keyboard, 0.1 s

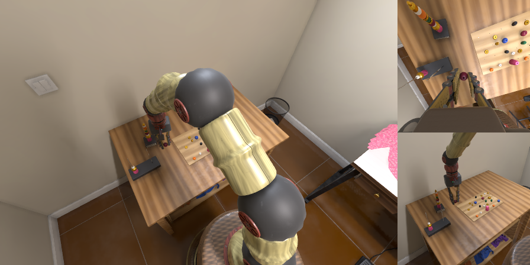R -171 788 497, 1 100 0, 96 -1 27, 21. Base. Camera 977, 0 81 58, 100 0 0

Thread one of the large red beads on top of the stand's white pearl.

> a19 r9 s9 q2 x8
